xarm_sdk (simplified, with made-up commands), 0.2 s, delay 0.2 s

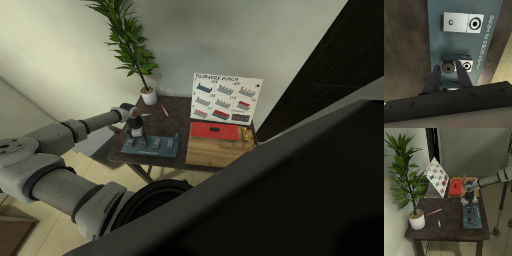R 738 23 58, 1 -1 -100, -95 31 -1, 31. Camera 235 -35 702, 53 -28 -80, -47 -88 0
arm.set_servo_cartesian([738.2, 22.8, 58.0, -179.5, -0.2, -107.9])
arm.set_gripper_position(241)

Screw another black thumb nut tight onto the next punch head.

arm.set_servo_cartesian([737.9, 23.2, 57.9, -179.6, -0.1, -71.7])
arm.set_gripper_position(133)
